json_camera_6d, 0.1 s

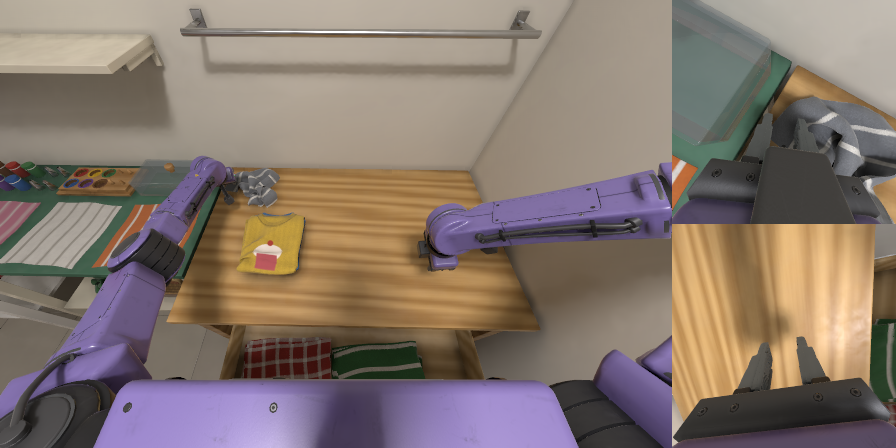R 252 92 609, 20 40 90, 3 91 -41, 36. L -417 -162 891, -20 -3 98, 95 -26 18, 33. Base. Head 0 54. Camera 1460, 0 -58 -81
{"right": {"position": [0.252, 0.092, 0.609], "rotation": [0.980, -0.107, -0.167, 0.030, 0.912, -0.410], "gripper": 0.036}, "left": {"position": [-0.417, -0.162, 0.891], "rotation": [-0.248, -0.966, -0.079, 0.949, -0.258, 0.181], "gripper": 0.033}, "base": [0.000, 0.000, 0.000], "head": [0.001, 0.951]}

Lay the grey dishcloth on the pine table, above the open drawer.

{"right": {"position": [0.252, 0.092, 0.609], "rotation": [0.980, -0.107, -0.167, 0.030, 0.911, -0.410], "gripper": 0.036}, "left": {"position": [-0.422, -0.161, 0.901], "rotation": [-0.220, -0.973, -0.074, 0.960, -0.230, 0.161], "gripper": 0.033}, "base": [0.000, 0.000, 0.000], "head": [0.003, 0.950]}
